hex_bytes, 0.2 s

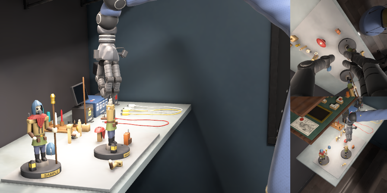R -146 325 1684, -3 99 -13, 50 -9 -86, 23, tips 0 -22 175, 15 23 177, -15 23 177. Base. Camera 548, 0 20 98, 100 2 0

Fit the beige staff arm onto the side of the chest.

7C269D8E47E37C7597CDA8007C981080082A81380082580B800800800
